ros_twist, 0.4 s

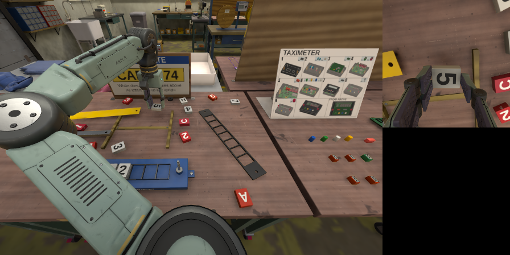R 740 157 75, 0 1 -100, -13 -99 -1, 46. Base. Head 0 45. Camera 237 0 422, 71 0 -71, 0 -100 0

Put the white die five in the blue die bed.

twist: {linear: {x: -0.279, y: 0.014, z: 0.000}, angular: {x: 0.00, y: -0.01, z: 1.51}}
gripper: {position: 0.035}
cmd_vel: {linear: {x: 0.000, y: 0.000}, angular: {z: 0.000}}
head: {pan: 0.00, tilt: 0.00}
